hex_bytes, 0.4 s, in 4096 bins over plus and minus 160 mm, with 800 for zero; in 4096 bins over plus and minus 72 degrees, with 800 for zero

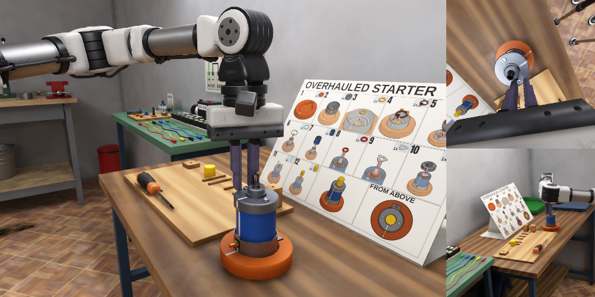R 32 176 467, 0 100 -1, -98 0 -19, 13. Camera 298, 0 25 97, 100 2 0

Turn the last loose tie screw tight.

82183380480A7FC2A6FFF
